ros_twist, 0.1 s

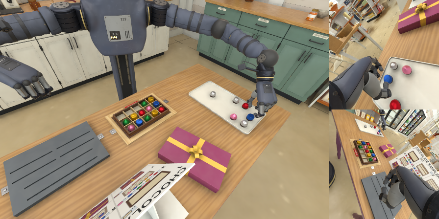R 501 -299 179, 0 0 -100, 50 87 0, 0, tips 17 35 107, 18 58 108, 7 43 74, -10 40 66, -21 39 60. L 661 468 36, -1 -1 -100, -96 30 1, 21, tips 17 -22 107, 17 -72 108, 6 -43 74, -10 -40 66, -21 -39 59. Base. Camera 966 -67 515, -64 26 -72, 33 94 4

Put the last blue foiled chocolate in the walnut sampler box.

right_twist: {linear: {x: 0.000, y: 0.000, z: 0.000}, angular: {x: 0.00, y: 0.00, z: 0.00}}
right_gripper: {position: 0.001}
right_thumb: {thumb_x: 0.000, thumb_y: 0.000, thumb_z: 0.000}
right_index: {index_x: 0.000, index_y: 0.000, index_z: 0.000}
right_middle: {middle_x: 0.000, middle_y: 0.000, middle_z: 0.000}
right_ring: {ring_x: 0.000, ring_y: 0.000, ring_z: 0.000}
right_little: {little_x: 0.000, little_y: 0.000, little_z: 0.000}
left_twist: {linear: {x: 0.001, y: 0.004, z: -0.016}, angular: {x: 0.00, y: 0.00, z: 0.00}}
left_gripper: {position: 0.021}
left_thumb: {thumb_x: 0.000, thumb_y: 0.000, thumb_z: 0.000}
left_index: {index_x: 0.000, index_y: 0.000, index_z: 0.000}
left_middle: {middle_x: 0.000, middle_y: 0.000, middle_z: 0.000}
left_ring: {ring_x: 0.000, ring_y: 0.000, ring_z: 0.000}
left_little: {little_x: 0.000, little_y: 0.000, little_z: 0.000}
cmd_vel: {linear: {x: 0.000, y: 0.000}, angular: {z: 0.00}}
